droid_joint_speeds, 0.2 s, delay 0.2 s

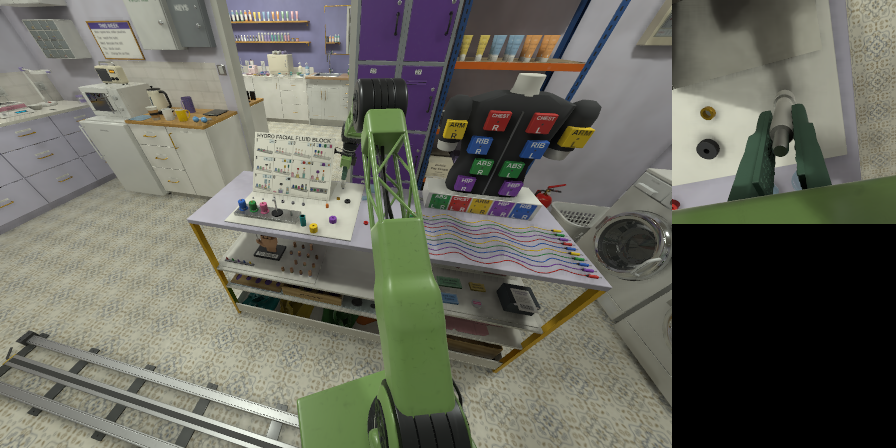R joints 11 50 72 9 56 -77, 1032 -153 918, 7 12 -99, 88 -47 0, 17. Torso joints 564. Base. Head -16 40. Camera 22 172 1495, 74 -21 -64, -27 -96 0

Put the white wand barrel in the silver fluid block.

[-0.01, -0.18, 0.16, -0.01, 0.01, 0.06, 0.87, 0.000, 0.000, 0.000, 0.00, 0.00, 0.00]
